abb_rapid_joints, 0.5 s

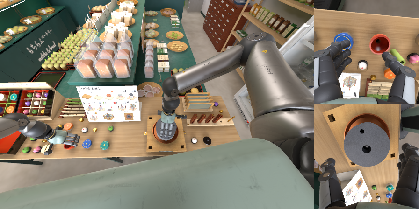R joints 95 29 -117 126 -68 -11 23, 372 -121 195, 1 -1 -100, -94 33 -1, 126, tips 0 -82 141, 23 81 143, 0 81 143, -23 81 143. L joints 86 75 -124 94 -53 -3 8, 403 514 95, -1 -1 -100, 17 99 -1, 71, tips 0 45 145, 23 -43 146, 0 -43 146, -23 -43 146. Torso joints 928. Base. Camera 123 -10 802, 54 -11 -83, -19 -98 0
T_ROB_R: MoveAbsJ [94.9,29.2,-116.5,126.2,-68.0,-11.1,23.5], vmax, fine, tool0;
T_ROB_R: g_MoveTo 126.1;
T_ROB_R: Set_thumb [0.0,-82.3,141.4];
T_ROB_R: Set_index [23.0,80.7,142.8];
T_ROB_R: Set_middle [0.0,80.7,143.1];
T_ROB_R: Set_ring [-23.0,80.9,142.6];
T_ROB_L: MoveAbsJ [86.5,75.2,-123.7,93.5,-53.0,-2.5,7.8], vmax, fine, tool0;
T_ROB_L: g_MoveTo 70.7;
T_ROB_L: Set_thumb [0.0,45.0,144.8];
T_ROB_L: Set_index [23.0,-43.3,146.4];
T_ROB_L: Set_middle [0.0,-43.4,146.4];
T_ROB_L: Set_ring [-23.0,-43.4,146.3];
Set_torso [927.9];
Set_base [0.0,0.0,0.0];

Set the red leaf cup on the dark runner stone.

T_ROB_R: MoveAbsJ [96.1,29.5,-115.6,127.0,-68.9,-9.6,24.1], vmax, fine, tool0;
T_ROB_R: Set_thumb [0.0,-82.2,141.5];
T_ROB_R: Set_index [23.0,81.2,142.4];
T_ROB_R: Set_middle [0.0,80.6,143.2];
T_ROB_R: Set_ring [-23.0,81.6,142.8];
T_ROB_L: MoveAbsJ [84.9,76.0,-123.7,88.1,-51.4,0.3,2.6], vmax, fine, tool0;
T_ROB_L: g_MoveTo 71.3;
T_ROB_L: Set_thumb [0.0,45.3,144.8];
T_ROB_L: Set_index [23.0,-43.7,146.4];
T_ROB_L: Set_middle [0.0,-43.6,146.4];
T_ROB_L: Set_ring [-23.0,-43.8,146.3];
Set_base [-0.1,0.1,0.0];
